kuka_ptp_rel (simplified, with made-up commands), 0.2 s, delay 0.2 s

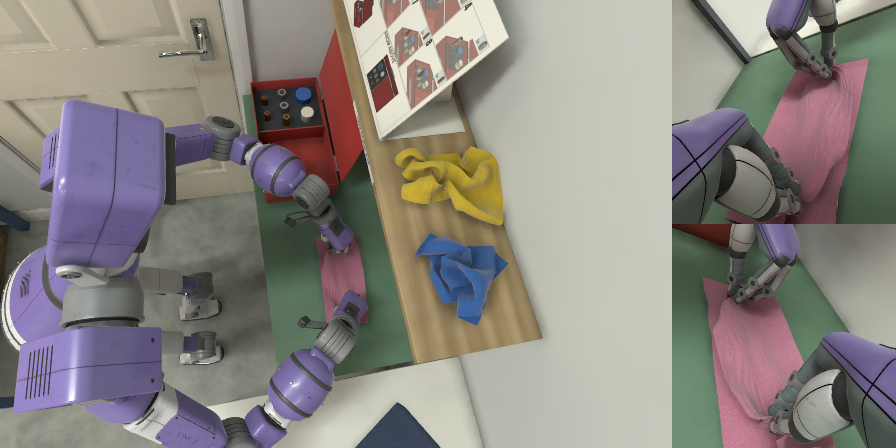R joints 64 37 -45 100 56 -64 -8, 524 -100 27, 0 0 -100, 65 76 0, 0, tips 15 42 125, 22 54 127, 4 49 126, -12 47 122. L joints 65 36 -49 101 51 -64 0, 520 76 25, 0 0 -100, -68 73 0, 0, tips 15 -38 126, 22 -51 126, 7 -51 125, -13 -47 122. Torso joints 419. Base. Camera 364 -247 1113, 15 34 -93, 98 -15 11

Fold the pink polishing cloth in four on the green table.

R: PTP_REL {A1 0.10, A2 0.05, A3 0.11, A4 0.33, A5 -0.07, A6 -0.08, A7 0.18}
L: PTP_REL {A1 -0.02, A2 0.02, A3 0.03, A4 0.05, A5 -0.01, A6 -0.02, A7 0.01}
